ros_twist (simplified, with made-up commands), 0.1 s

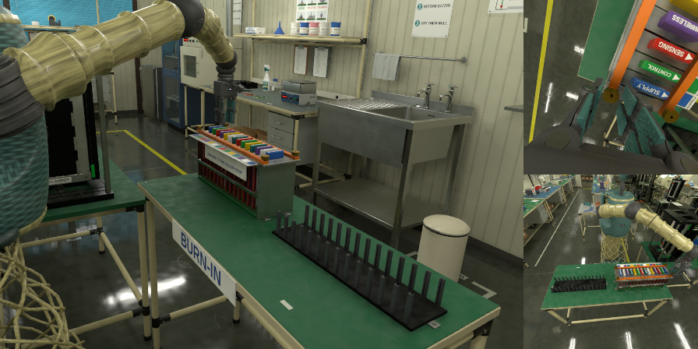R 915 191 229, 0 0 -100, -100 9 0, 32. Base. Camera -84 -1080 538, 65 69 -32, 73 -68 4

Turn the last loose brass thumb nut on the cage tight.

twist: {linear: {x: -0.003, y: -0.003, z: 0.001}, angular: {x: 0.00, y: 0.00, z: 1.98}}
gripper: {position: 0.032}
cmd_vel: {linear: {x: 0.000, y: 0.000}, angular: {z: 0.00}}
